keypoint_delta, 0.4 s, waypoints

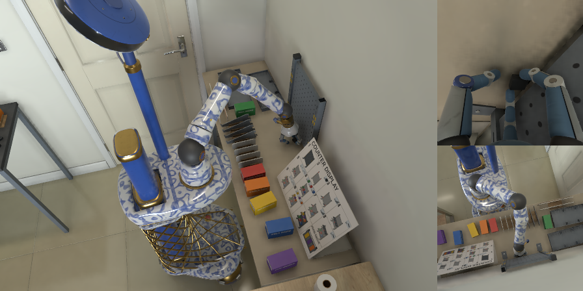R 282 1395 1100, 24 97 6, 94 -25 23, 39, tips 0 -27 146, 24 14 146, -24 14 146. Base. Camera 2217, -6 79 61, 100 8 0

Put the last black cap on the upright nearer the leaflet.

R500500500510497503490502498t500504499i494497498m505497498 B500500500
